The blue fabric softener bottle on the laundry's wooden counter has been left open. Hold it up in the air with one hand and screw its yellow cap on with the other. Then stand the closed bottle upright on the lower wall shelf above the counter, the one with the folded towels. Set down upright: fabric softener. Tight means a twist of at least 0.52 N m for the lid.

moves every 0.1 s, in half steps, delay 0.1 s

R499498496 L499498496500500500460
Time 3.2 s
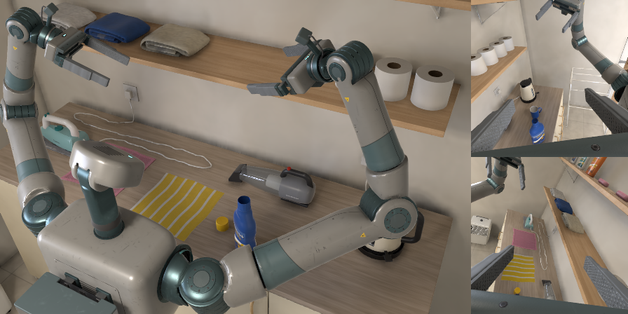C539 R517648507446542572566468568128e578696433 L419659533588543479481492402127e327706560

R500506500 L504506499498498502460
R501520504500502500500 L510520501493496505464
R502540512 L523544507485492508500
R504560518498504500500 L536568511477488513500
R505580524496504501500 L544588516474484517500
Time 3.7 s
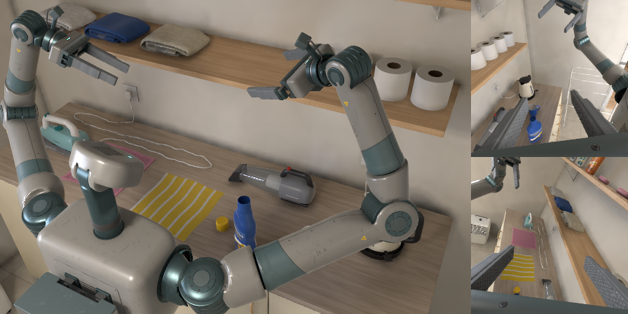C539 R518653509446543573567468568128e580700432 L423666534587545480486484402077e326709560

R506598528496506501500 L553602517470480520500
R506608528496506502500 L555612519469478522500
R504612528496506502500 L557616521467478522500
R503612526494506503500 L555618521467476522500
R501614526494506503500 L553620523469476524500
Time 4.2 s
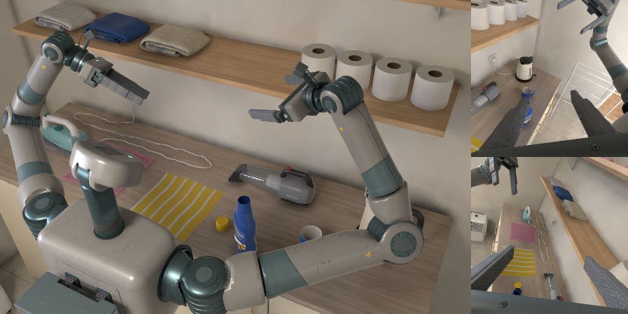C539 R519676516449544574570471565128e584715427 L435689539582554481505460408077e325717561

R499616526494506503500 L551622524471476524500
R499616524496508502500 L551622524471476526500
R499614522496508502500 L551624524473474526500
R499614520496508502500e503552463 L549624524475474525500
R498614518494506503500 L548624524477472525500
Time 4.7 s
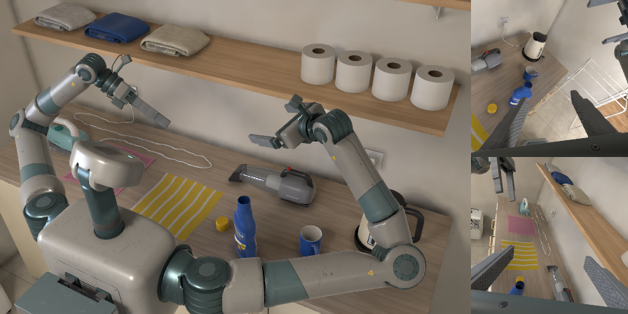C539 R519703523453545576575475562128e586728420 L447719546573566482532444424077e330724564

R496616517494506503500 L546624526477472525500
R494616517495506505500 L544624527479472525500
R494616515495508505500 L542626527479472527500e540528515
R492616515495508505500 L540626527481472527500
R491616511495508505500 L540626527483472526500
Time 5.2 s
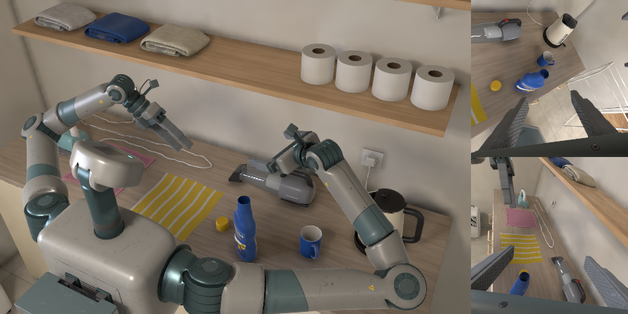C539 R518726526455547576578480559128e585739413 L456743551564575484555441441077e337731567

R491616509495508505500 L538626529485472526500
R489616509495508505500 L536626530487472528500
R489616507495508505500 L532626532488470530500
R487616506495508505500 L530626532490470530500
R486616504495508507500 L530626532492470529500
